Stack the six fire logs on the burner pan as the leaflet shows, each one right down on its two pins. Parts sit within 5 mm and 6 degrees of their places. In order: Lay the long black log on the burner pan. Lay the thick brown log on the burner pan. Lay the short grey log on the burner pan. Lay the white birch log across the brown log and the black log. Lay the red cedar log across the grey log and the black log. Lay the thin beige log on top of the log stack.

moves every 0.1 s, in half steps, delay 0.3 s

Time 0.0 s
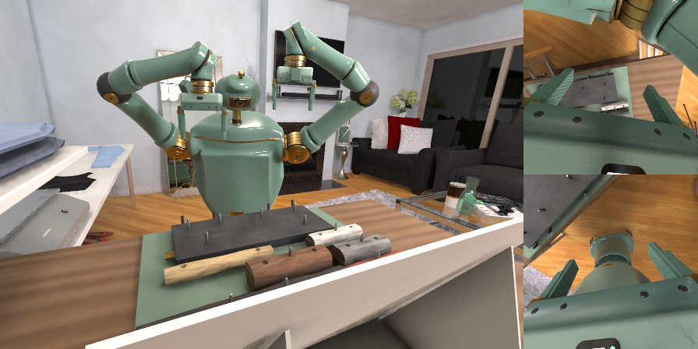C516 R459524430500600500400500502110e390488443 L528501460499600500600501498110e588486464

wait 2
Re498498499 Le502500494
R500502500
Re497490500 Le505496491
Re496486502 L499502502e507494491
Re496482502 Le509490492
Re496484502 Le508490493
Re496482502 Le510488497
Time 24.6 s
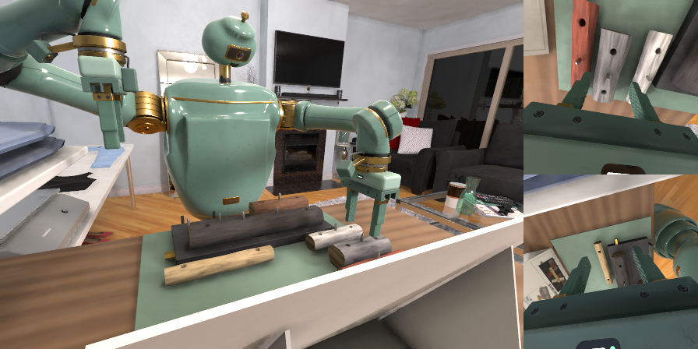C516 R437516351501600500459500591067e371481374 L558561368500600500461500592059e588508434

hold
hold
L502514501
R499500502 L503530500
L506540499
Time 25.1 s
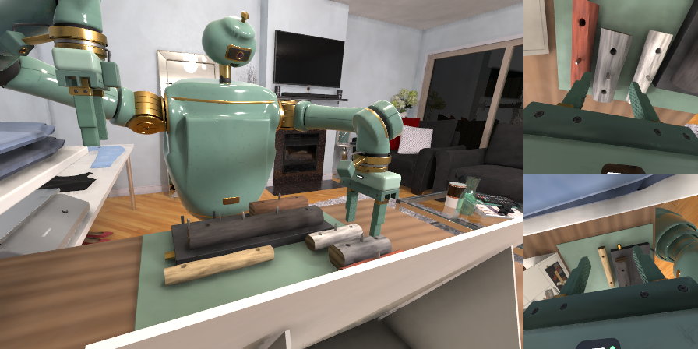C516 R434515349500600500459500591067e370481375 L558561368500600500461500592059e588508434

L503540500
L502532501
L500518503
L497508510
L492502517
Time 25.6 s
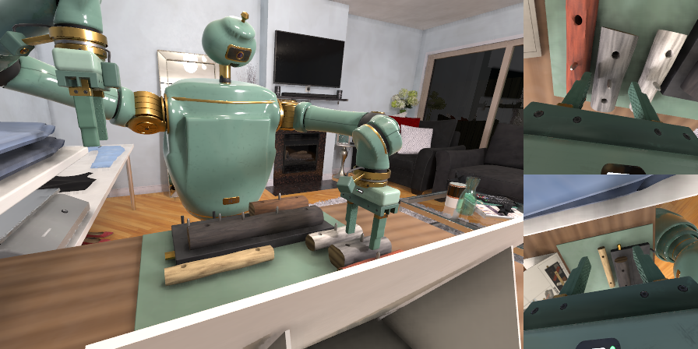C516 R434515349500600500459500591067e369481375 L559570367500600500461500592059e587513434

L492500517
L496498512
L500500500
L505500491
hold
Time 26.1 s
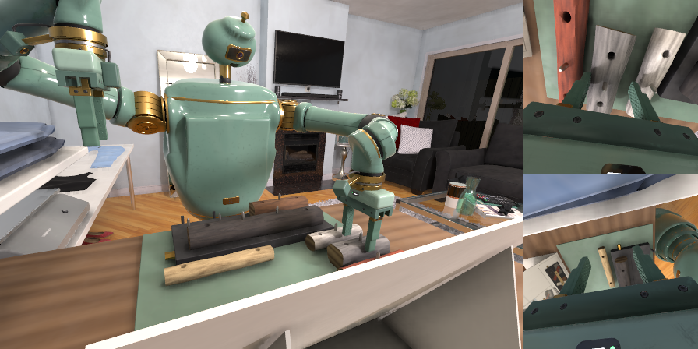C516 R434515349500600500459500591067e369481375 L558571370500600500460500592059e589513436

hold
L500498500
hold
L500500500
L500510500500498500500
L498520499500496500500
L498522499
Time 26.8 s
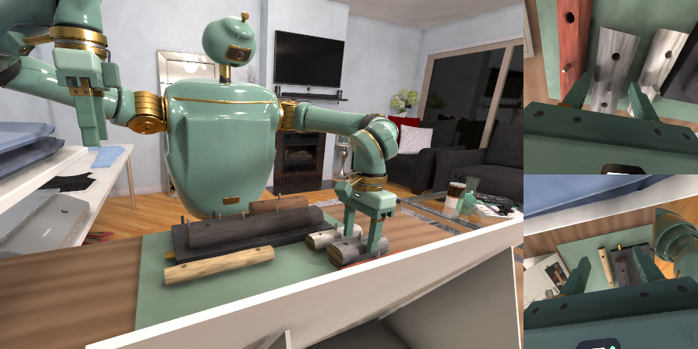C516 R434515349500600500459500591067e369481375 L559571369500600500461500592059e588513435

L500516500
hold
L500502500499500502484
hold
L500498500500500500500
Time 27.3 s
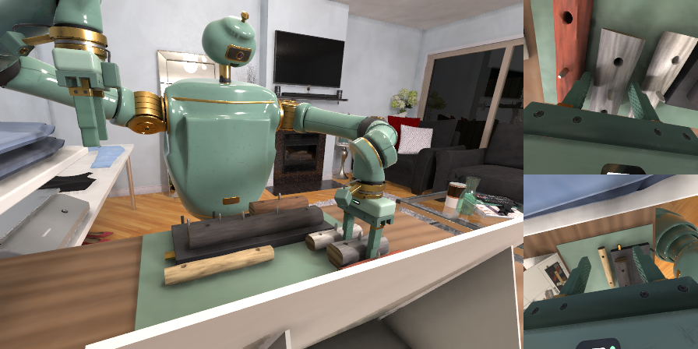C516 R434515349500600500459500591067e369481375 L559575369500600500459500591059e587516435

hold
hold
hold
hold
hold
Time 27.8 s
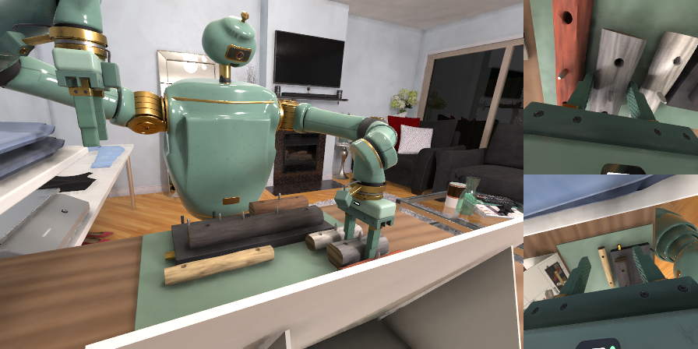C516 R434515349500600500459500591067e369481375 L559575368500600500459500591051e587516435

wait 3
L502472501
L499446502
L499424502
L492418504
L465428508e497470495
L434446516
L409462522
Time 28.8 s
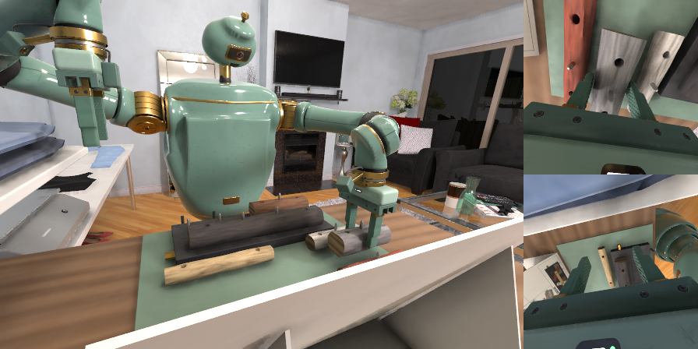C516 R434515349500600500459500591067e369481375 L558564368500600500459500591051e588508435

L395470523
L389476527
L388480528
L386482527
L386484527
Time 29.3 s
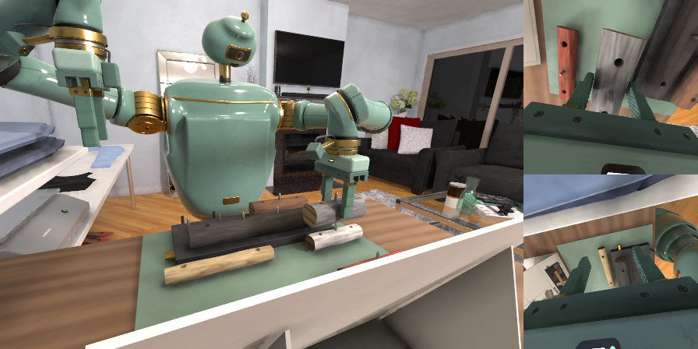C516 R434515349500600500459500591067e369481375 L538553373500600500459500591051e583504428

L385486526499502502500
L386490527e435510453
L389492527e426510454
L388492526e420508457
L386494527
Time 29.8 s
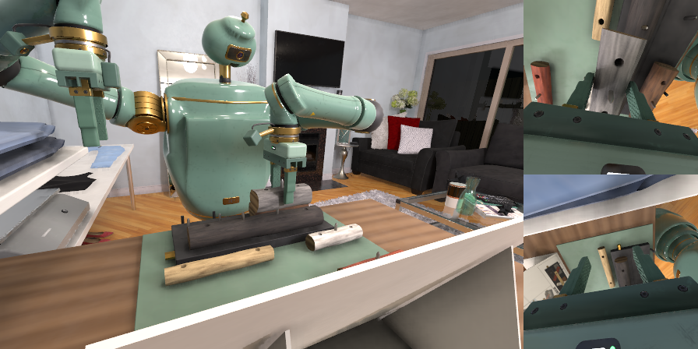C516 R434515349500600500459500591067e370481375 L509549380500600500460500591051e568504417

L386496527
L392500527
L402508524
L432530518
L464548510
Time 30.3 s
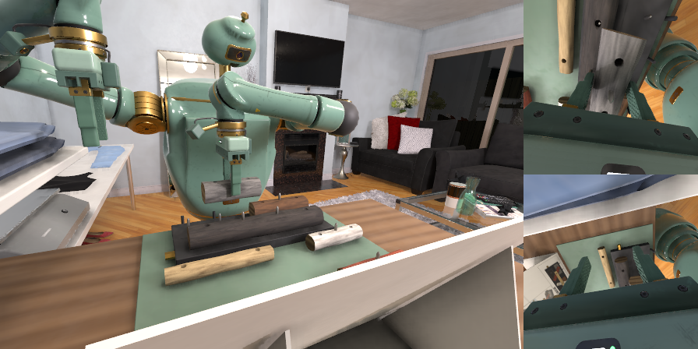C516 R434515349500600500459500591067e370481375 L480548387501600500460500591051e546505407

L488552503
L497542500
L499522502e503522502
Le502514501
hold
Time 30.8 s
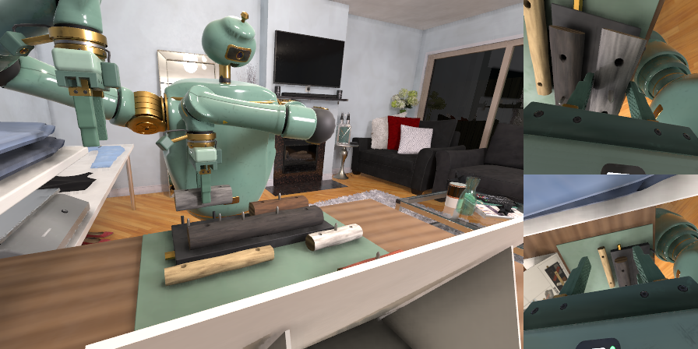C516 R434516349500600500459500591067e369481375 L467557390500600500460500591051e537512405

hold
L502504501500502500500
L502510504
L502518504
L500524503
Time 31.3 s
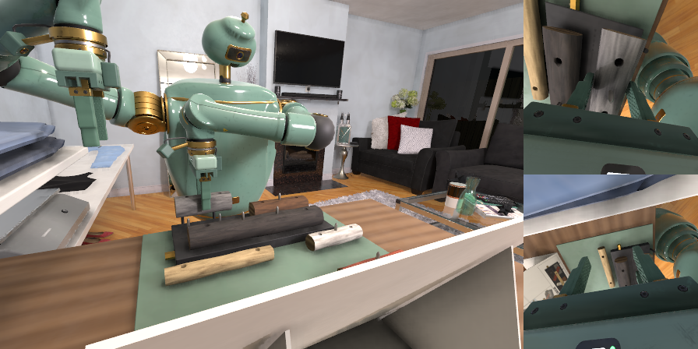C516 R434515349500600500459500591067e369481375 L467560390500600500460500592051e538514406

L500526500
L500526500
L500524500
L500524503
L499516502
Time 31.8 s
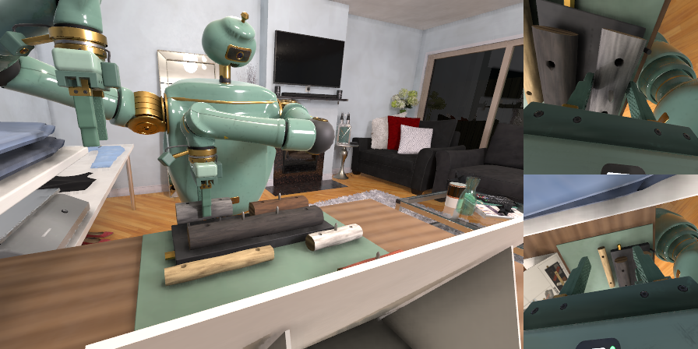C516 R434515349500600500459500591067e369481375 L467565390500600500460500592051e538518406

L500510500
hold
hold
hold
L500502503499500502515
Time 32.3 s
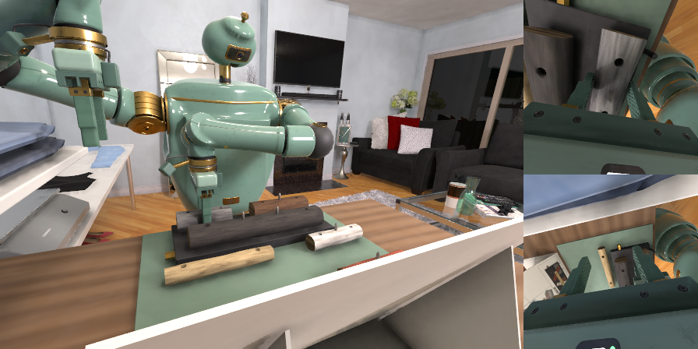C516 R434515349500600500459500591067e369481375 L467570390500600500460500592051e538520406

hold
hold
L500498500
L500486500
L500462500
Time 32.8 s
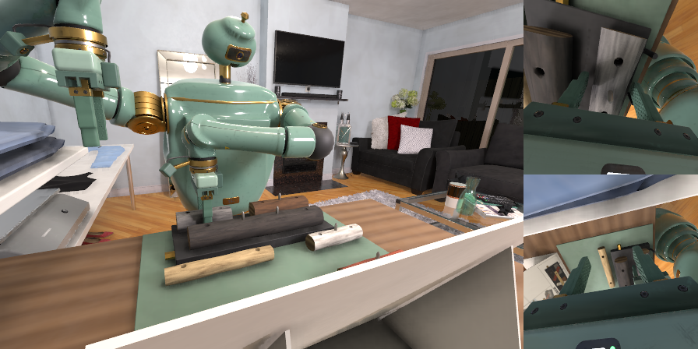C516 R434516349500600500459500591067e369481375 L467570391500600500460500592066e538520407

L504442501
L513434500
L538444497
L573460494501500498500e564478513
L603476492501498498480
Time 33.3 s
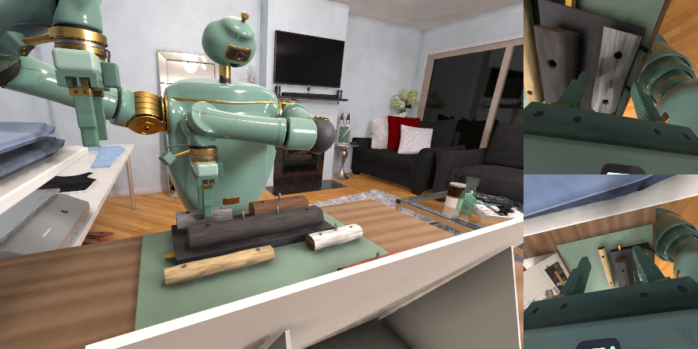C516 R434515349500600500459500591067e369481375 L468560390499600500460500592066e539514406

L614486491
L616492492
L616496492
L617500491501498498500e587496554
L617502491e582498558
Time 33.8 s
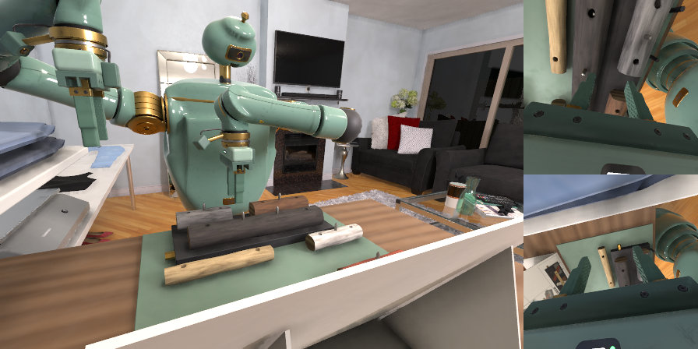C516 R434515349500600500459500591067e369481375 L493554388500600500460500592046e561509412

L619504492501498498500e577496561
L617506491e570494563
L617508491498498499500e560494563
L616512492e553498562
L610518493501498498500
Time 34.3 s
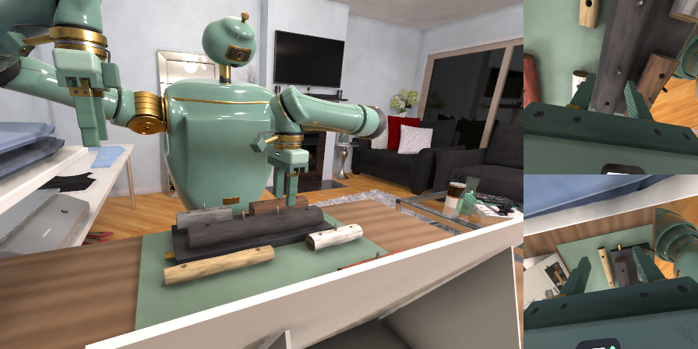C516 R434515349500600500459500591067e369481375 L523554385499600500459500591046e582508428

L595524493
L568530495
L535536497
L510528500
L499514502
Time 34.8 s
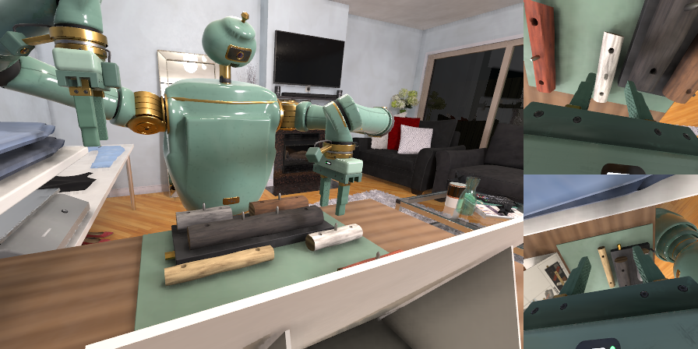C516 R434515349500600500459500591067e369481375 L550561383500600500457500590046e593509441

hold
hold
hold
L500518500
L498538499
L499552502500498500500
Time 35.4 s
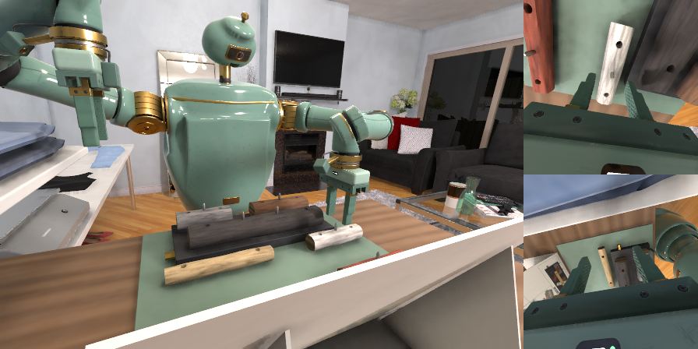C516 R434515349500600500459500591067e369481375 L550564383500600500457500590046e593511442

L499554502
L499544502
L500528500499500502483
L499512502
L500506503
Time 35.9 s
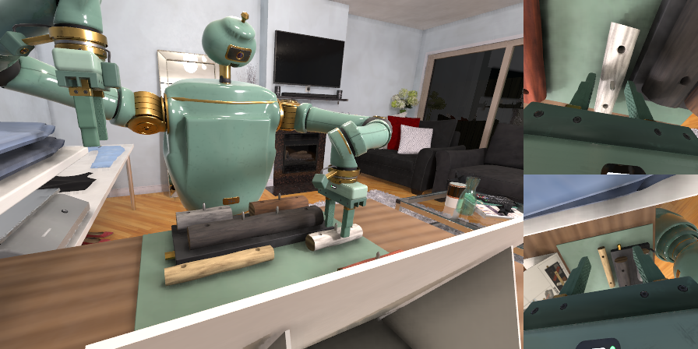C516 R434515349500600500459500591067e369481375 L550575383500600500457500590046e592517442

hold
hold
hold
L500484503500500500490
L500458503
L500428500
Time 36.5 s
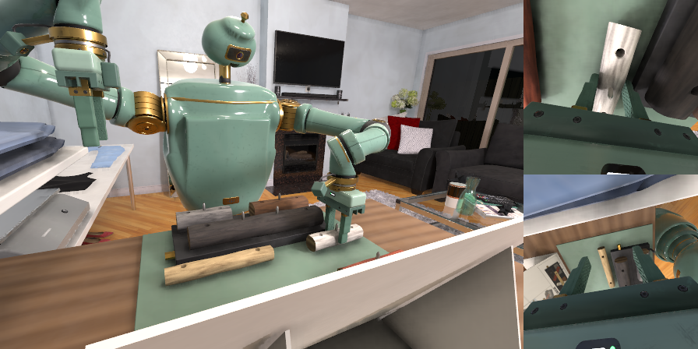C516 R434515349500600500459500591067e369481375 L550576383500600499456500590037e592518442

L496416502501498498500
L483422509501484498500
L466434517500468500500
L449448523500452500500
L438458530502444501500e485502478
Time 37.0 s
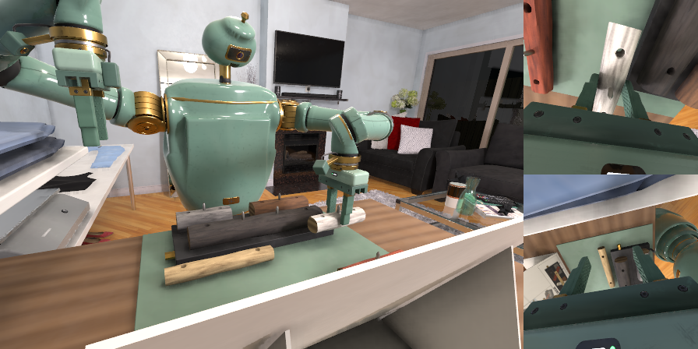C516 R434515349500600500459500591067e369481375 L549560384500600500453501588037e593509442

L433468533502442501500e481512475
L431476532500442500500
L431482532500442500500
L428486532499442502500
L428490532499446502500
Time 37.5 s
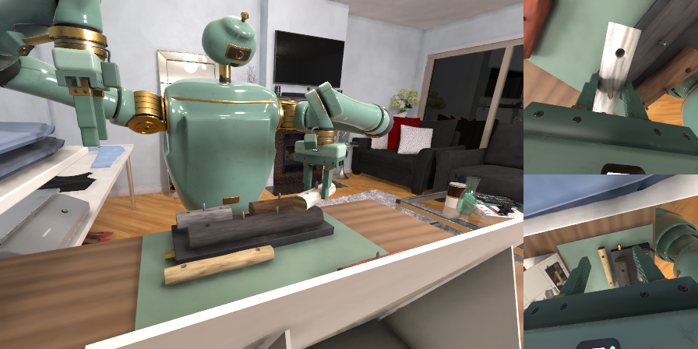C516 R434515349500600500459500591067e369481375 L533550391500600500417500556037e589509436

L430498534502452501500
L450510524502466501500
L472520513500482500500
L489516507
hold
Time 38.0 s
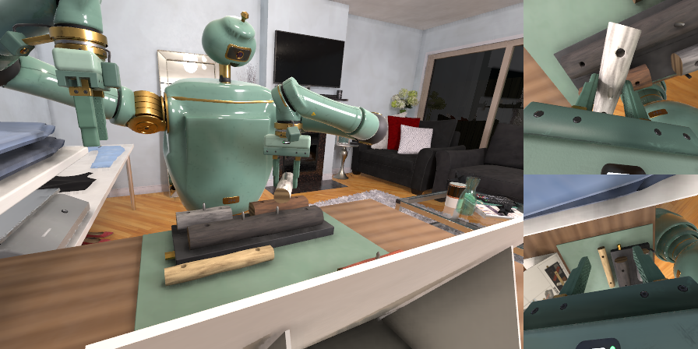C516 R434515349500600500459500591067e369481375 L516549399500600500401500515037e581514427

hold
hold
L500504500
L500510500
L499516502
L500520503
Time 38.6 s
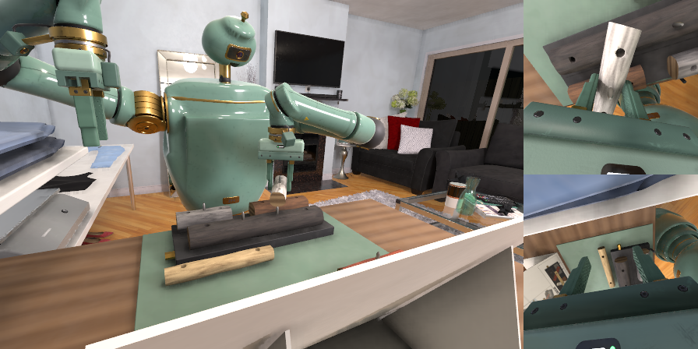C516 R434515349500600500459500591067e369481375 L515552400500600500401500513037e580516427

L500524503
L500524500
L500518500
L500512500
L499506502
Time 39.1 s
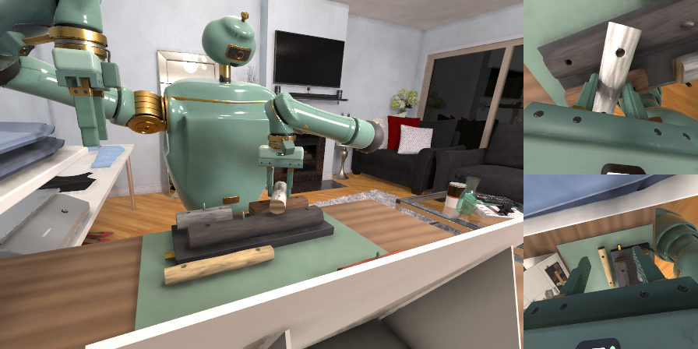C516 R434515349500600500459500591067e369481375 L515558400500600500401500513037e580519428

L499502502
hold
hold
L499502502499498502514
hold
hold
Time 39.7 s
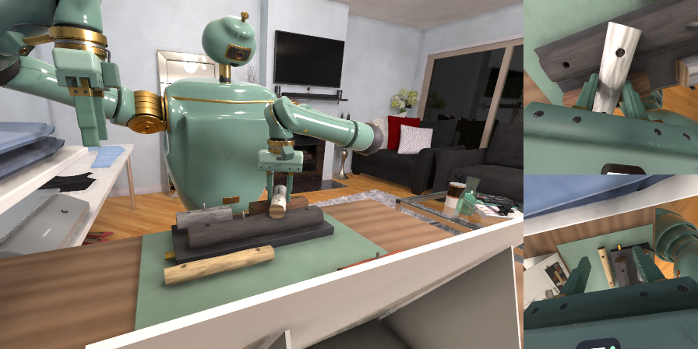C516 R434515349500600500459500591067e369481375 L515559400501600500401501513037e580520428

L500500500500500500500
L500486500
L499464502
L500444500500502500500
L505432497
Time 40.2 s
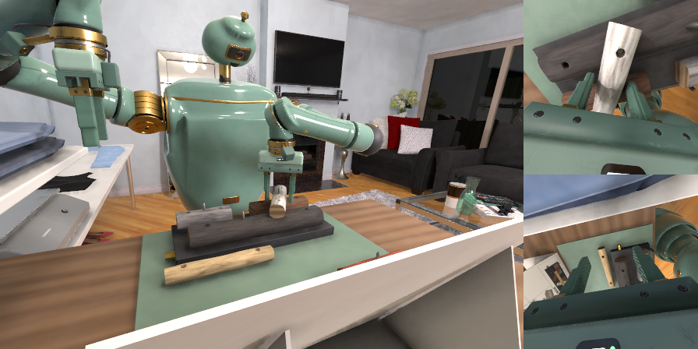C516 R434515349500600500459500591067e369481375 L515558399500600500401500512051e580520428

L521440481500510500500
L546466458500522500500
L567492438500534500500
L578506427500542500500
L579512423500548500500
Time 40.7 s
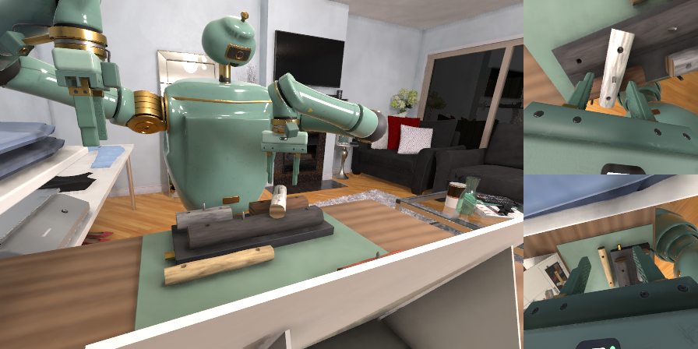C516 R434515349500600500459500591067e369481375 L519545395500600500402500520051e582509428

L579514423500552500500
L582518422498556499500e502490501
L581522424498558499500
L578528424498556499500
L578532424498552499500
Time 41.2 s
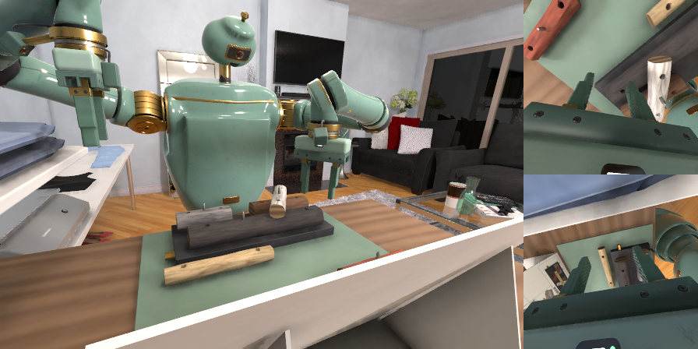C516 R434515349500600500459500591067e369481375 L540548375499600500419499559051e585504431

L573540430498548499500
L564546439498540499500
L546548455498528499500
L526542474498518499500
L509530492
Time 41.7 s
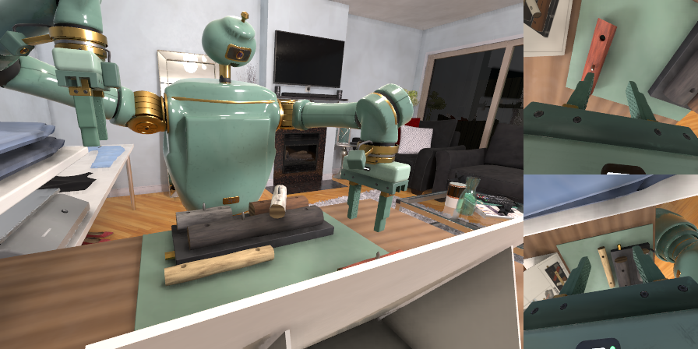C516 R434515349500600500459500591067e369481375 L559557357499600501453499588051e580504426

hold
L499504502498500499500
hold
L500500500
L500510500
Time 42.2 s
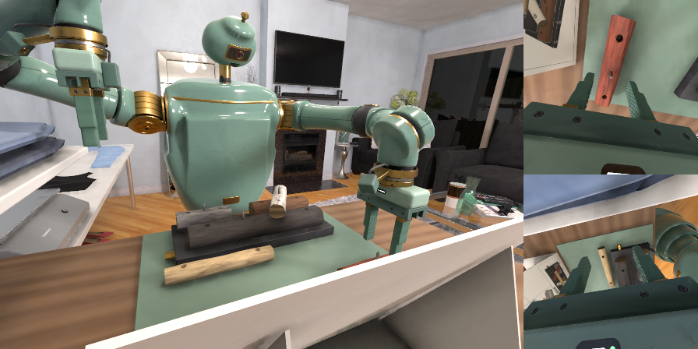C516 R434515349500600500459500591067e369481375 L562563354500600500460500592051e579507425

L497528500500502500500
L496544499
L497556500
L499552502
L500538503
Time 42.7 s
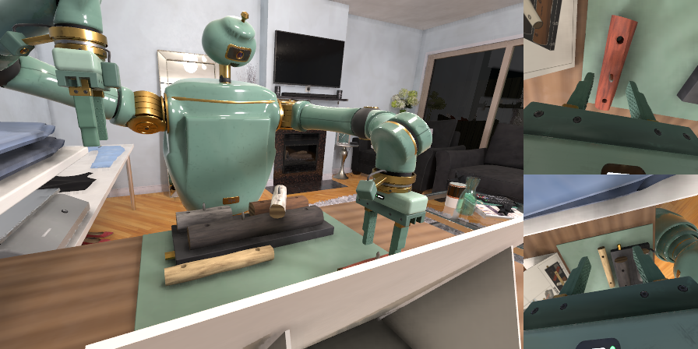C516 R434515349500600500459500591067e369481375 L562569353500600500461500592051e578510424

L500518500
L500508500
hold
hold
L499498502500500500478
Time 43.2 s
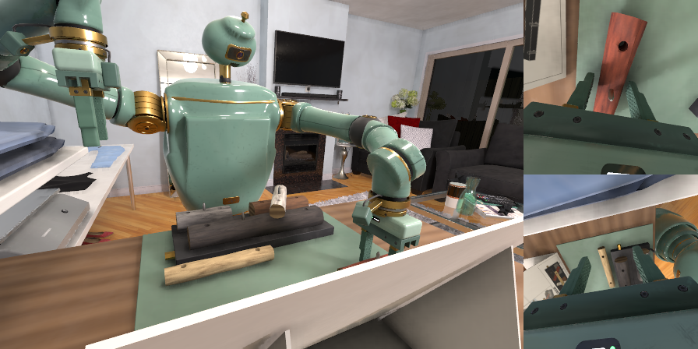C516 R434515349500600500459500591067e369481375 L562577353500600500461500592051e577515424

hold
hold
hold
hold
hold
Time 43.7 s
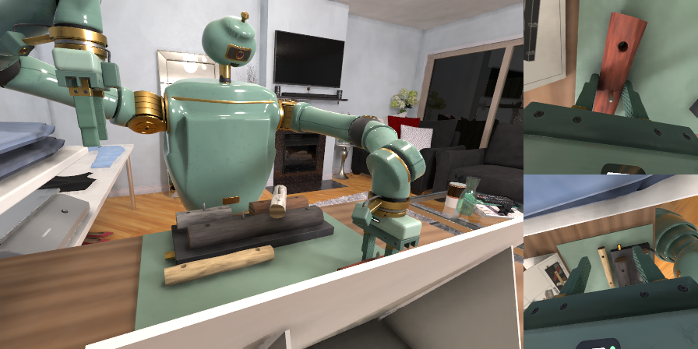C516 R434515349500600500459500591067e369481375 L562577353500600500461500592037e577515424

L496476502500502500500
L488454506500506500500
L465436515500512500500e509472505
L439432525500518500500
L420434531500524500500
L409442535500528500500
L403452538502530501500
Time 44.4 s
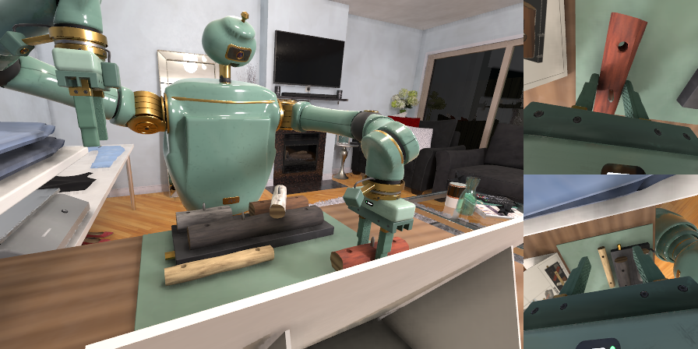C516 R434515349500600500459500591067e369481375 L555566356500600500468500595037e579509425

L400458538502530501500
L400462538502532501500
L398464539500532500500
L398466539500532500500
L398470539502532501500
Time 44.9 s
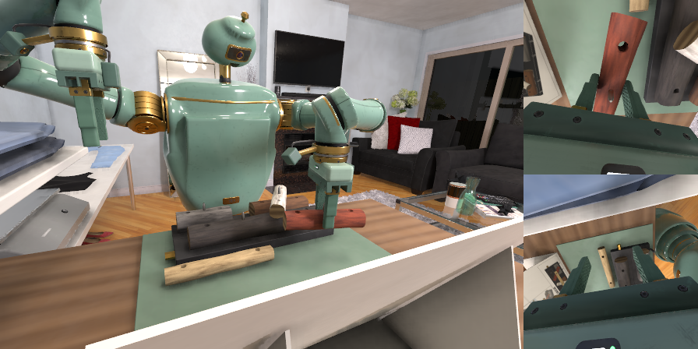C516 R434515349500600500459500591067e369481375 L531554365500600500494500600037e576502422

L398472539502532501500
L398474539502532501500e448490469
L398476539500530500500e445496469
L398478539500526500500e435492469
L403484538500522500500
